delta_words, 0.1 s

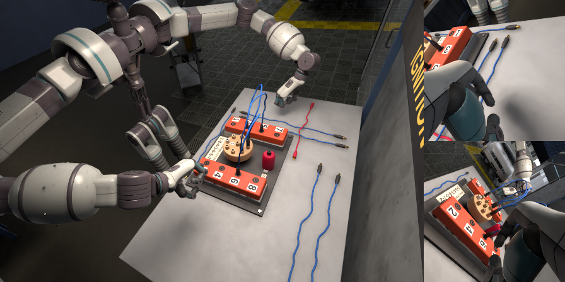R -121 616 404, 45 89 0, 45 -23 86, 6, tips 24 39 133, 26 77 135, 8 54 93. L 318 744 971, 18 98 7, 93 -20 30, 6, tips 24 -39 133, 26 -77 135, 8 -54 92. Base. Camera 807, -10 70 70, 99 14 0

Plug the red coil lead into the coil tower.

R right 0 tipaway 0 close 1t500500500i500500500m500500500 L right 24 down 4 away 3 tipaway 5 cw 7 tipleft 1 close 1t500500500i500500500m500500500 B500500500
